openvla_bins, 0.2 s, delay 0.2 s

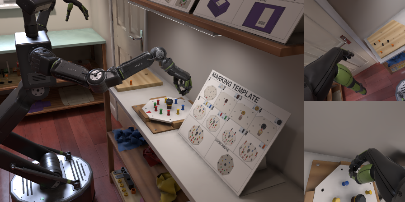R 148 -45 1494, 7 91 41, 99 -3 -11, 4, tips 16 37 124, 24 56 125, 6 56 125, -10 43 56, -22 42 51. L -445 -490 1852, 0 91 43, -92 16 -35, 96, tips 15 12 123, 21 -106 124, 4 -106 125, -13 -107 122, -28 -104 102. Base. Camera 685, 0 -91 -42

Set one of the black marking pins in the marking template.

138 140 116 128 131 129 0 128 128 128 128 128 128 128 128 128 128 128 128 128 128 128 128 128 128 128 128 128 255 128 128 128 128 128 128 128 128 128 128 128 128 128 128 128 128 128 128
